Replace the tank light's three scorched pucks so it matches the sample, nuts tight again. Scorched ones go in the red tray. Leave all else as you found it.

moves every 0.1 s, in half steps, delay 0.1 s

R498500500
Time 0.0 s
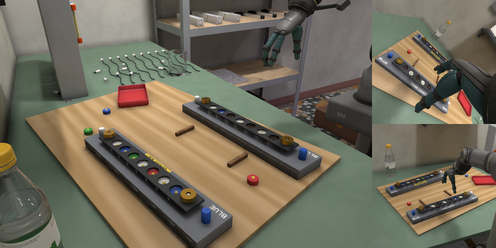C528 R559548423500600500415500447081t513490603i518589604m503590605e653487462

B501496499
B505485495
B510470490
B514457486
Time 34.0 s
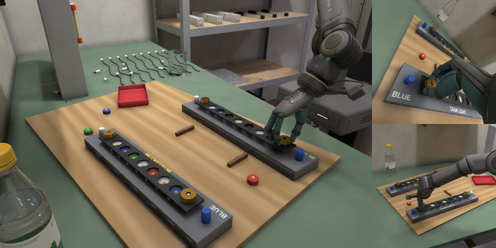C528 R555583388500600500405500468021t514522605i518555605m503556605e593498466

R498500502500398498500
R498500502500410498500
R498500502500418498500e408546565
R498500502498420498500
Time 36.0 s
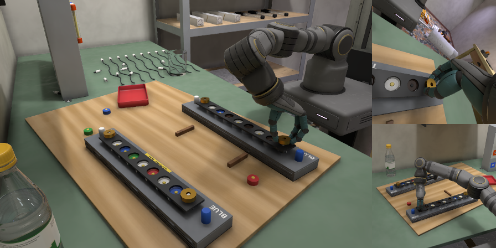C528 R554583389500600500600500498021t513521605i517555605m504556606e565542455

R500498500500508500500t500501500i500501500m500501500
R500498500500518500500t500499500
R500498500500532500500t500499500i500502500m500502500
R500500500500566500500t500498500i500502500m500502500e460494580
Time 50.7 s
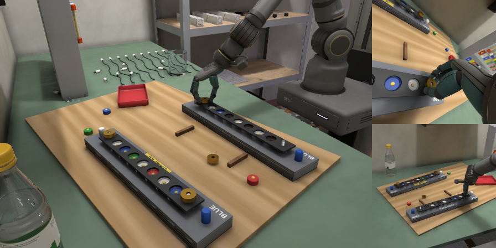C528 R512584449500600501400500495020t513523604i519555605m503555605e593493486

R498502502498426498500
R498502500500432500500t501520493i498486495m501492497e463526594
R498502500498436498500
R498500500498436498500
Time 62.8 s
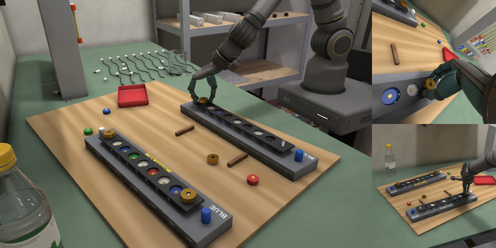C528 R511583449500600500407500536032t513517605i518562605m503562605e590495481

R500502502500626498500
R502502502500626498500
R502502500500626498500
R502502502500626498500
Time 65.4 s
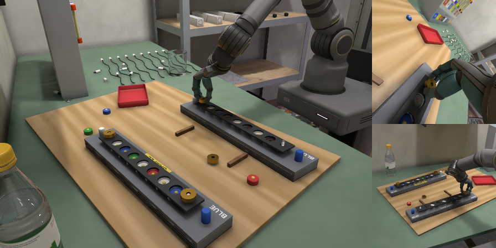C528 R511584449500600501432500573021t513521604i518555605m504556605e583500476

R500500500498374500500
R502500502498386500500
R502500502500400500500
R500500502500416500500
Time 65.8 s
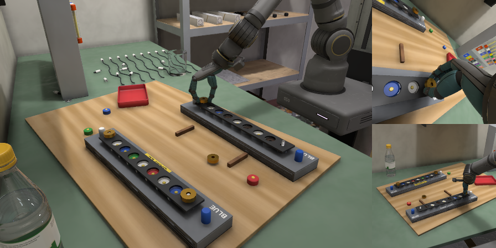C528 R511584448500600501400500503021t513522605i517555605m504556606e593493485

R498502502500426498500e474514578
R498502502498432498500
R498500502498434498500
R498500502498434498500
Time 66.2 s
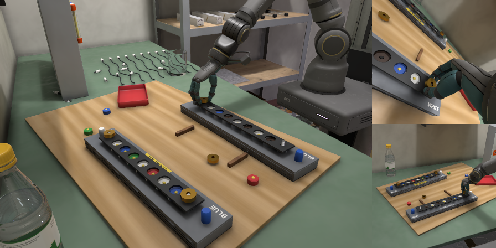C528 R512584448500600502411500455021t513522605i517555605m504556606e590494497

R498500500498432498500
R498500502496426496500
R498500502498414496500
R498500502498398496500
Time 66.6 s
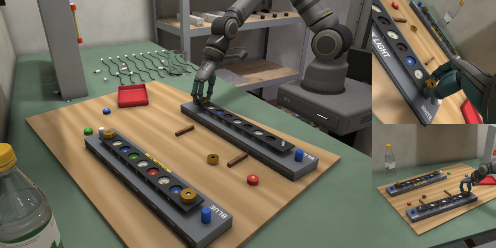C528 R512584448499600502438501421021t513522605i517555605m504556606e582506516

R498500502498384498500
R498500502498376498500
R498500502498372496500
R498500502500370496500
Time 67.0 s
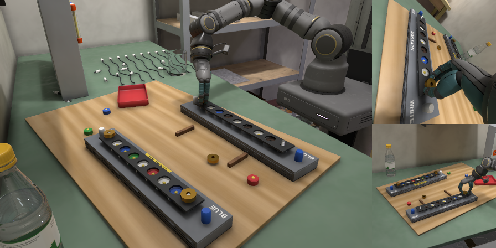C528 R512583449498600501502501400021t513521605i517555605m504556606e569527524

R498500502500370496500e435560383
R498500502500372498500
R500500502502380498500
R502498502502416498500
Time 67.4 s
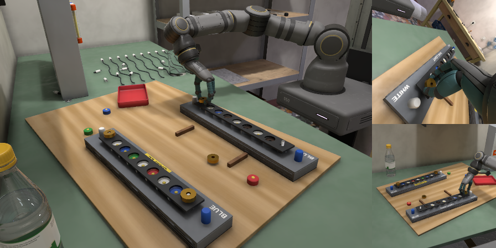C528 R511583449499600499574500433021t513522605i517555605m504556606e557539506

hold
hold
hold
R500500500500502498500t499509498i500495499m500497499
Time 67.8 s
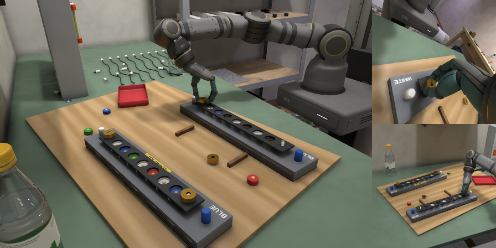C528 R511583449499600499593500464021t513521605i517555605m504556606e555540493

R498500498500506498500t500503500i500498500m500499500
R498500498500518500500t500499500i500501500m500501500
R498500498500534500500t500499500i500501500m500501500
R500500500500566500500t500498500i500502500m500502500
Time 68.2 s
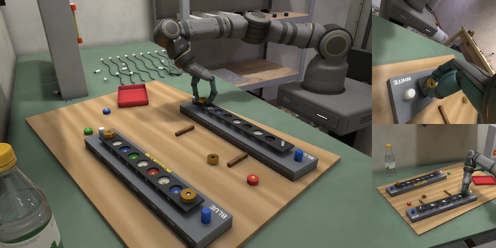C528 R511583449500600500592500460023t513520605i518556606m504556606e555541493

R500500500500598500500t500498500i500502500m500503500e524482615
R500498500500620500500t500495500i500505500m500506500
R500498498498626500500t500497499i500505499m500504499
R500498498498626500500t500499499i500503499
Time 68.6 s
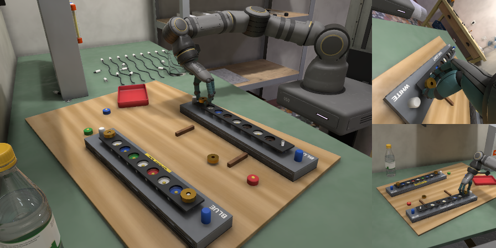C528 R511584449499600501559501419029t513518605i518559606m504560606e559537511

R500500500498626500500i500501500e572426574
R500500500498628500500
R500500500498626500500
R500500498498612500500t499500500
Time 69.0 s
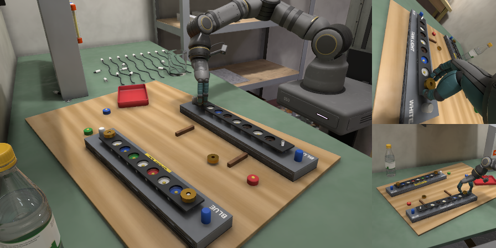C528 R511583449500600501484501401033t513517604i518562605m504562605e571524525

R500500498498598500500
R498500498498582500500
R498500500500574500500
R496498500500568502500
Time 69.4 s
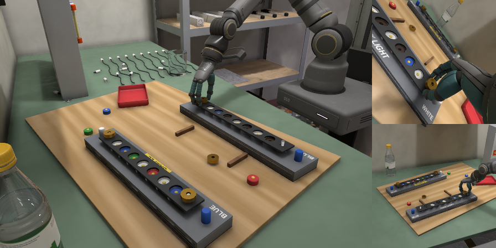C528 R511584448500600501428501431033t513517604i518562606m504562605e583502512

R498496500500566502500
R498494500500566502500
R498494500500568500500e526488430
R496496500500576500500
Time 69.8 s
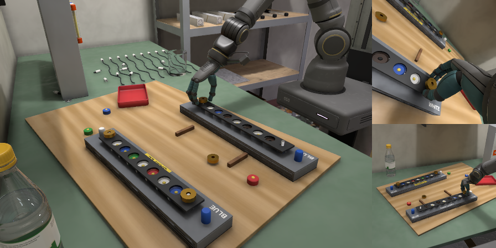C528 R511584448500600500406500466033t512516604i518562606m504562605e591493492

R496498502500588500500
R496500502500604502500
R496500502500616502500
R498500500500624500500
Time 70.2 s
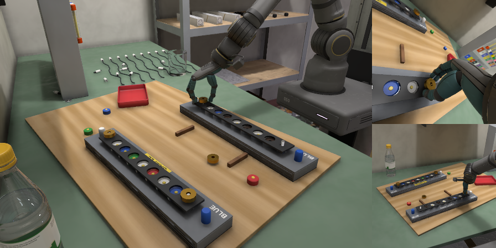C528 R511583449501600500402501518033t512516604i518562606m504562605e592494483

R500500500500626500500
R500502502500626498500e431560450
R500502502502626498500
R500502504500626498500
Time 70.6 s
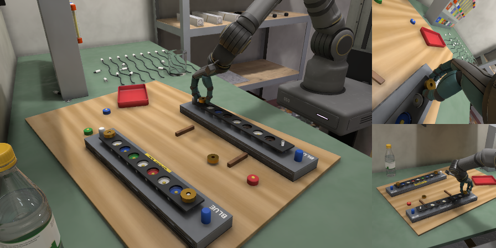C528 R510583449500600500443500582033t512516604i518562606m504562605e582501473

R502502502502626500500
R502500502500626500500
R502500502500618500500
R502498502500580498500
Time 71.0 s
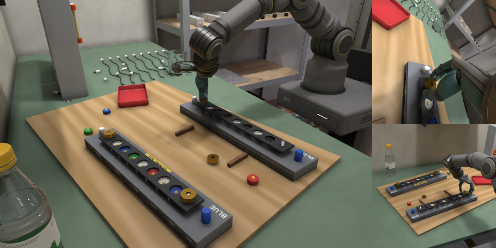C528 R510583449500600500518500598033t512516604i518562606m504562605e571516466

R500498502500538498500
hold
hold
hold
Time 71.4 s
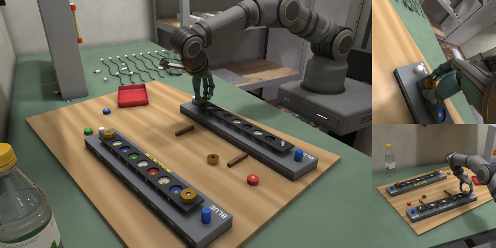C528 R511583449501600500552500586033t512516604i518562606m504562605e566525464

R500500502500496500500t500502500i500496499m500498500
R500500502500490500500t500504500i500494499m500496500
R500498502500482502500i500495500m500496500
R500498502500470500500t500504500i500496500m500496500
R500498500500446500500t500501500i500497500m500496500e523456511
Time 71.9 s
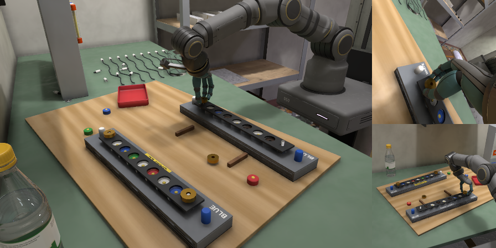C528 R511584449501600500547500588026t513519604i518557605m504559605e567523465

R498500500500420500500t500498500i500495500m500496500
R498498500500396502500i500501500m500496500
R500498498500382500500t500504500i500499500m499500500
R500498498500374500500t500509498i500496498m500499499
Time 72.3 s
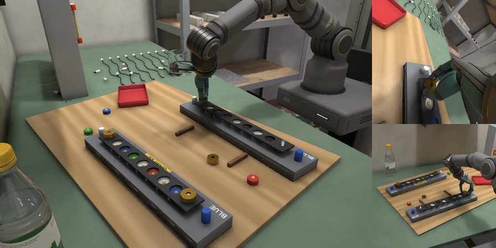C528 R510583449500600500505500600025t513518604i518555605m504555605e572513467

R500500498500372500500t501513497i500493498m500498498
R500500500500372500500i500493498m501496498e563434559
R500498500500372500500t500511498m500496499
R500498500500372500500i499493498
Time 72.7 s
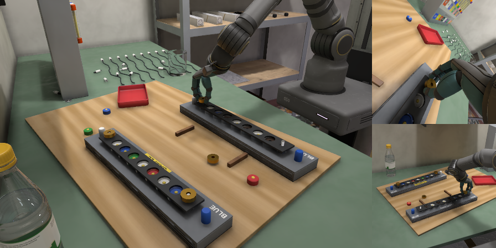C528 R510583449500600500432500573022t513521604i518555605m503555604e584500475

R502500500500374500500
R502500502498386500500
R502500502498400498500
R500500502498416500500
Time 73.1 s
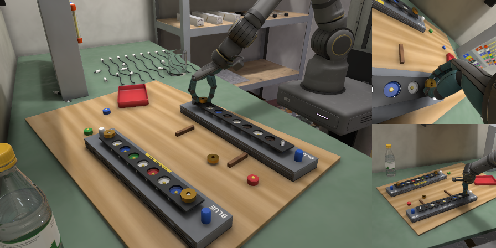C528 R511583448500600501400500503021t513521604i517555605m503555605e593493484

R498502502500426500500
R498502502500432500500e461526596
R498502502498434498500
R496500502496434498500
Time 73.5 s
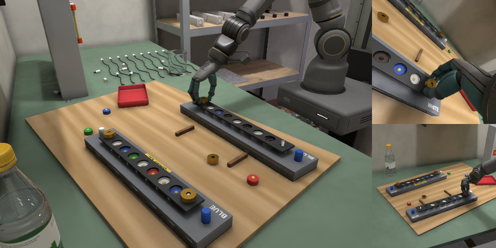C528 R511584448499600502411500455021t513521604i517555605m503555605e590494496

R496500502498432498500
R496500502498424498500
R498500502498414498500
R496500502498398496500
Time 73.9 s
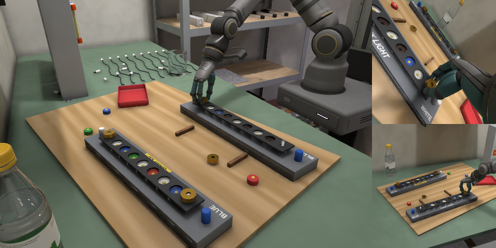C528 R511583448499600502438501421021t513521604i517554605m503555605e581506516

R496500502498384496500
R496500502498376496500t498512497
R498500504498372496500
R500500504500372498500
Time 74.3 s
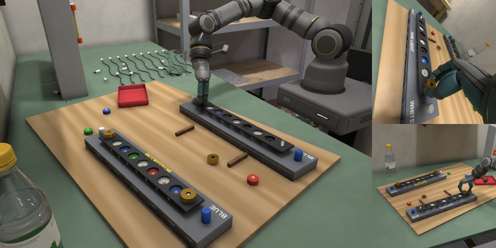C528 R511583449499600501502501400021t514521604i517555605m503555605e568528524

R500500502500370498500
R500500502500370498500
R500500502502378496500
R502500502502416496500
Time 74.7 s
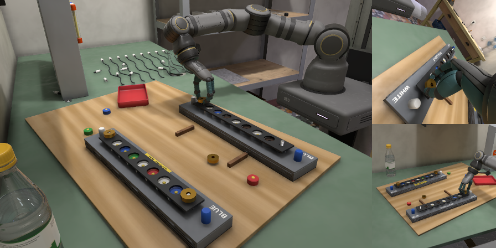C528 R511583449498600499574501433022t512521604i517555605m503555605e557538505

hold
hold
hold
R500500498502502498500t500509498i500495499m501497499
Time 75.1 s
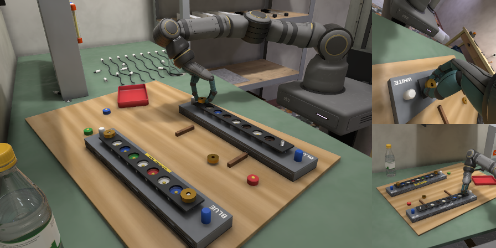C528 R511583449499600499593501464021t512521604i517554605m503555605e555540492

R498500498502508498500t500503500i500499500m500499500
R498500498500518498500t500499500i500501500m500501500
R498500498500534500500t500499500i500501500m500501500
R498500498500566500500t500498500i500502500m500502500e511492582
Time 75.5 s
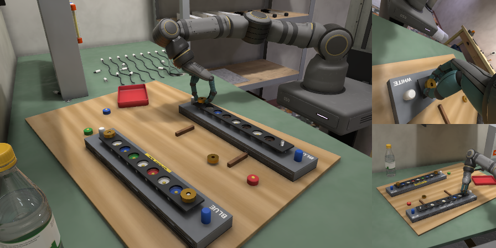C528 R511583449500600500592500460023t512520605i518555605m503556605e555540492

R500500498500598500500t500498500i500502500m500503500
R500500500498620500500t500496500i500504500m500504500
R502498500498626500500t500497500
R502498500498628498500m500502500e566444602
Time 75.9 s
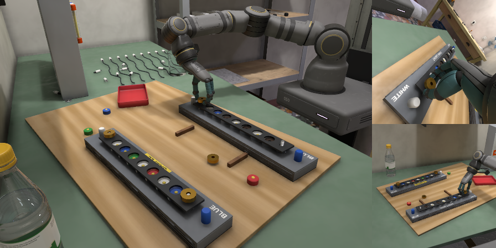C528 R510583448499600501559501420029t512518605i518558605m503559605e558537510

R502500500498626498500t501500500
R500502500498626500500i500501500m500501500
R500500500498624500500
R498502500498612500500i500501500
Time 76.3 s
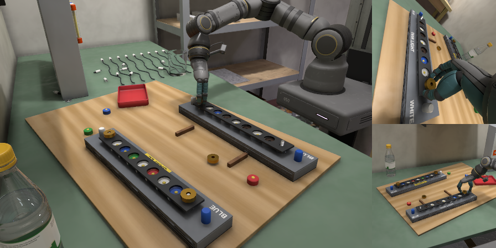C528 R510583448500600501485501401033t512516605i518561605m503561605e571524524

R498500500498598500500
R498500498498584500500
R498498498500574502500
R498498500500568502500
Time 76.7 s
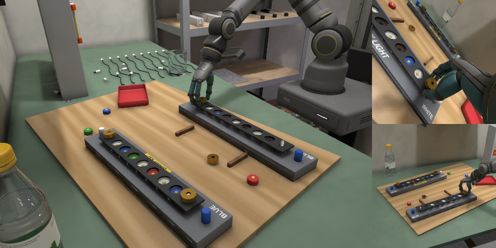C528 R511584448501600501428501430033t513516605i518562605m503562605e583502511

R496496500500566502500
R496494500500566500500
R498496500500568500500
R498496502500576500500e513494443
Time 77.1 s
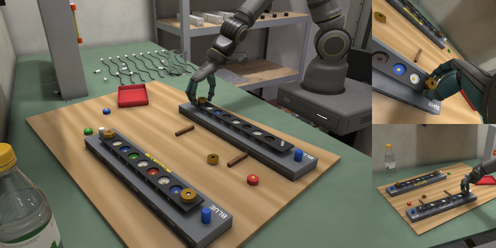C528 R510584448500600500406500466033t513516605i518562605m503562605e591494492

R498498502500586502500
R496498502500604502500
R496500502500616500500
R498500500500624500500
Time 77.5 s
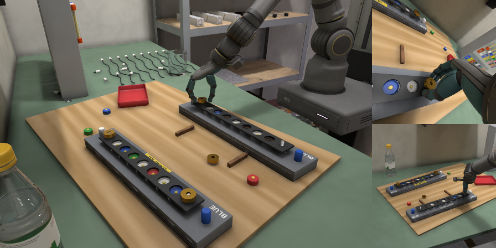C528 R510583448500600500401500517033t513516605i518562605m503562605e592494482

R500502500500626500500
R500502502502628500500e433562448
R500502502502626498500
R500502502500626498500
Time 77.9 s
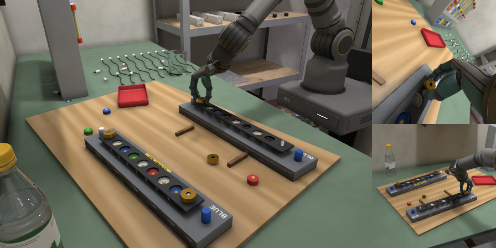C528 R510583448500600500442500582033t513516605i518562605m503562605e582501473

R502502502500618500500
R504500502500580500500
R502500502500538500500
hold
